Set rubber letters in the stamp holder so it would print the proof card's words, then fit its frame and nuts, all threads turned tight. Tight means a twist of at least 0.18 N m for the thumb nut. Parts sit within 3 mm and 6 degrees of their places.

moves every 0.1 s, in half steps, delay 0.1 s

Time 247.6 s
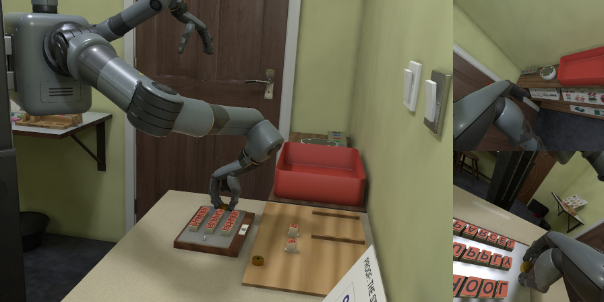C516 R506620546500600500418500557021t517527623i525565625m506565625r487540566e470544477 L476527672500600500416500446096t517513622i529394623m506393625r482393621e381521689

R500502500498510499500t500504500m500500499
R500502500499550497500t500503499i500495499m500496499
R500500500501588498500t500508498i499492499m500493499r500500498
R498500499503596499500t501510497i499491498m500493498r500500497e456448446
R500502500501588498500t502512496m500493497
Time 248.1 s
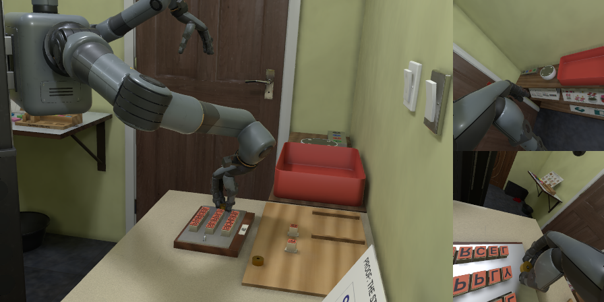C516 R506620546500600499459501591018t516529623i525563625m506563625r487540565e463537468 L476527672500600500416500446096t517513622i529394623m506393625r482393621e381521689

R500502500501574498500r500500497
R500500500501560498500t503512497r500500497
R501500498501548498500
R500500500501544498500r500500497
R500502500501542498500
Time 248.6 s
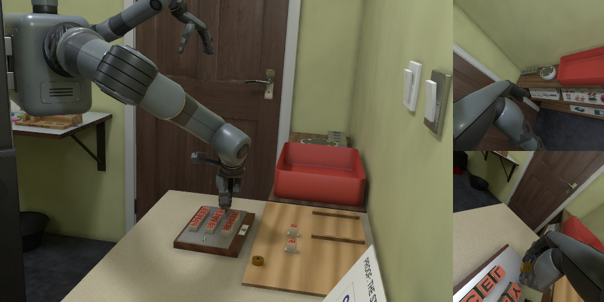C516 R506620546500600499513501599018t516528623i525562625m506563624r487540561e458525463 L476527672500600500416500446096t517513622i529394623m506393625r482393621e381521689

R498502499501542498500
R497500501500542500500m500495498r500501498
R497500503500544500500
R497500501501548498500
R497500501501552498500r500501499
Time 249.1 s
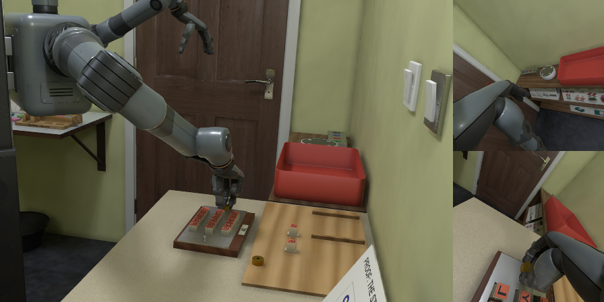C516 R506620546500600499552501586018t516528623i525562625m506563624r487541558e448535458 L477527672499600500416499446096t517513622i529394623m506393625r482393621e381521689

R500502500501566498500
R500502500501578498500
R500500500500588500500
R499500502500590500500t502509498i500495499m500496499r500501499
R499500502498560499500t501503499i500498499m500498499r500501500
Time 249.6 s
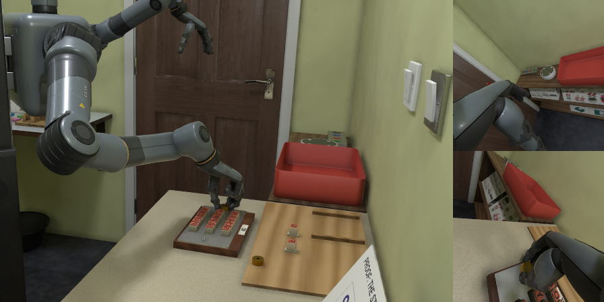C516 R506620546500600500595500530018t517528623i525563625m506563625r487542557e428566467 L476527672500600500416500446096t517513622i529394623m506393625r482393621e381521689

R497500501498518499500t500499500i500501500m500501500r500499500
R498500499500468500500t500499500i500501500r500499501
R498498499499430502500t500498500i500502500m500502500
R498498499499418502500t500497500i500502500m500502500e556394444
R500500500499422502500t500494500i501507500m500506500r500500501
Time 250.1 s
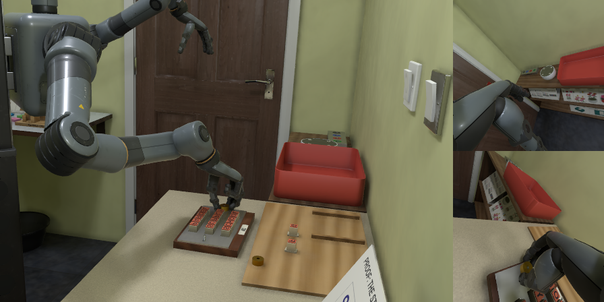C516 R506620546500600499581501559023t516526623i525565625m506566625r487542557e434555461 L476526672500600500416500446096t517513622i529394623m506393625r482393621e381521689

R501500498499432502500t500496500r500499505
R500498500502442501500t500498500r500498506
R501500498502452501500i500501499r500499506
R501500498499458502500r500500505
R501498498499460502500
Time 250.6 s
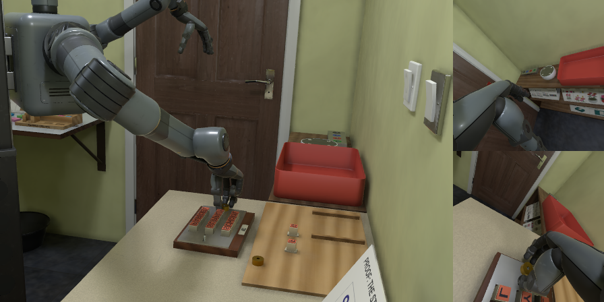C516 R505620546500600499540501592033t516522623i526571624m506571625r487540565e453528460 L476527672500600500416500446096t517513622i529394623m506393625r482393621e381521689

R503498497500460500500
R503500497500462500500
R501500498499464502500
R496498501499462502500
R497498501499460502500
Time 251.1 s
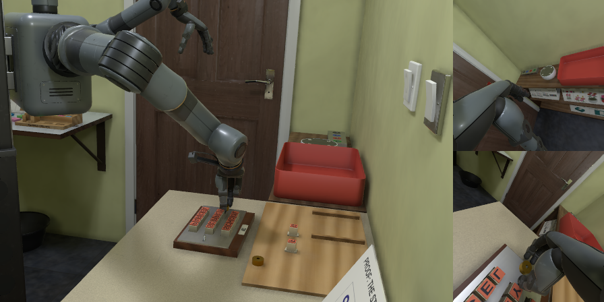C516 R506620546500600499505501600033t516522623i526571624m506571625r487540566e461522464 L476527672500600500416500446096t517513622i529394623m506393625r482393621e381521689

R500500500499454502500
R500500500499444502500
R500500500499432502500
R501500498499420502500
R503500499499410502500
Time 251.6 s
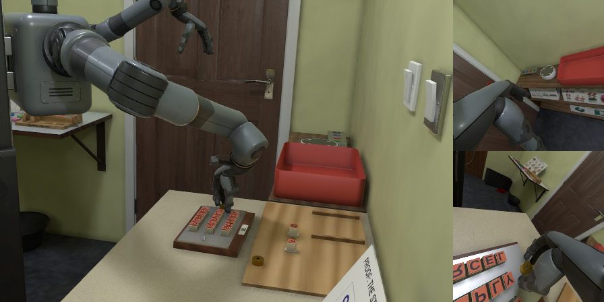C516 R506620545500600499449500586033t516522623i526571624m506571625r487540566e465536469 L476527672500600500416500446096t517513622i529394623m506393625r482393621e381521689

R502500501499408502500
R500498500498440499500
hold
hold
R499500497500500500500
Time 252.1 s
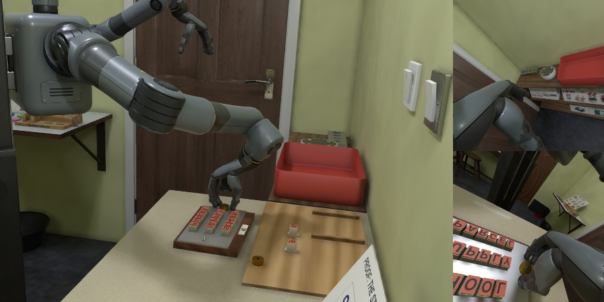C516 R506619546500600499417500555033t516522623i526571624m506571625r487540566e470543477 L476527672500600500416500446096t517513622i529394623m506393625r482393621e381521689

hold
R502502501
Rt500502500i500499500m500496499
R500502500500502500500t500504500i500497500m500494499
R500502500i500497501
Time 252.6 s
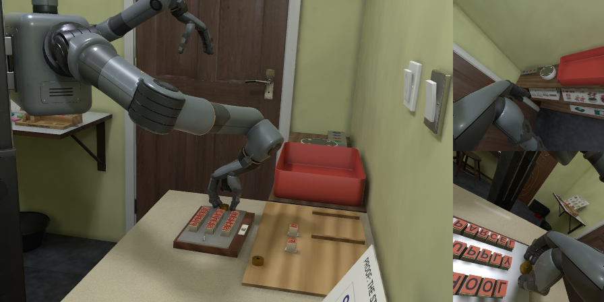C516 R506620546500600500417500556029t516524623i526570624m506568624r487540566e470543477 L476527672500600500416500446096t517513622i529394623m506393625r482393621e381521689

R500502500500504500500t500504500i500497500m500495500
Rt500504500i500496500m500496500
R500500500500502500500i500495500m500501500
R500500500500510500500t500501500
R500500500500550500500i500501500m500499500e479472469
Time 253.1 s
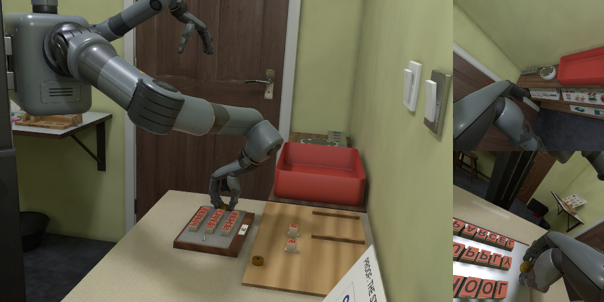C516 R506620546500600499420500559022t516527623i525565625m506566624r487540566e470543476 L476527672500600500416500446096t517513622i529394623m506393625r482393621e381521689

R498502499501590498500t501505499i500499499m500496499r500500499
R498502499501598498500t501510498i500497499m500494499r500500497
R499500502503588499500t501512497i500495499m500493498
R499500502501572498500r500500497
R499502502501560498500t502512497i500494499m500493498r500500497e488444485
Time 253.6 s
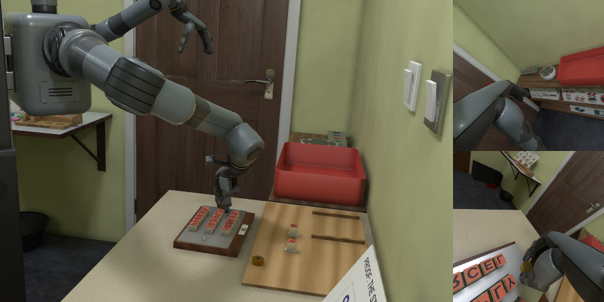C516 R506620546500600499487501599018t516529623i525564624m506564625r487541563e461529465 L476526672500600500416500446096t517513622i529394623m506393625r482393621e381521689

R500502500501548498500
R500502500501542498500r500500497
R502502501500540500500
R502502501500540500500r500501497
R499502502501540498500
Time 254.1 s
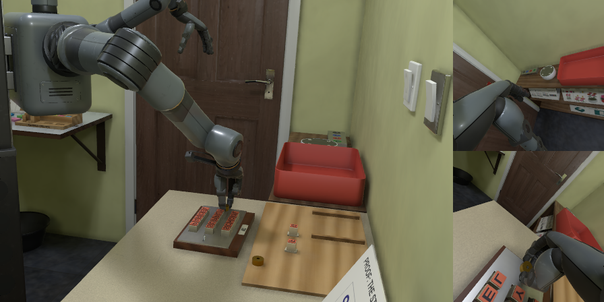C516 R506620546499600499528501596018t517529623i525564624m506563625r487541559e459520463 L476527672500600500416500446096t517513622i529394623m506393625r482393621e381521689

R499502504501540498500e454562475
R499502502502544501500i500496499r500501498
R500502500501548498500
R500502500499558497500
R500502500500570500500
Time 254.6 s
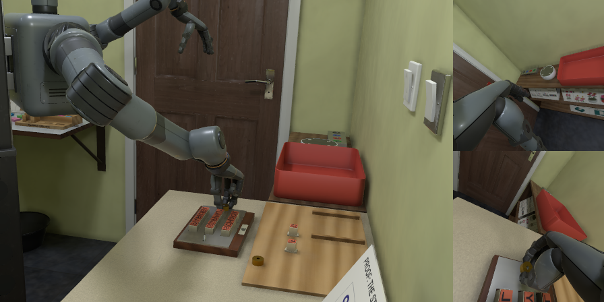C516 R506620546500600500566501575018t516528623i525563624m506563625r486542556e443542458 L476526672500600500416500446096t517513622i529394623m506393625r482393621e381521689

R502502501501584498500
R502502501499586497500t502510498i500497499m500495498
R500502500498558499500t500503499i500499499m500498499
R500502500500520500500t500499500i500501500m500501500
R500500500500470500500t500498500m500501500
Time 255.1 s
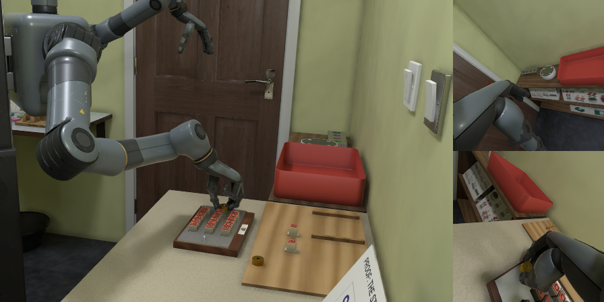C516 R506620546500600500596500529020t516528623i525564624m506564625r486542556e430565466 L476527672500600500416500446096t517513622i529394623m506393625r482393621e381521689

R501500498497432501500t500498500i500502500m500502500e544412454
R501500498497420501500t500498500i500503500m500502500
R501500498500424500500t500495500i501506500m500507500r500499502
R501500498502438501500r500499505
R501500498499450502500t501498500r500500506
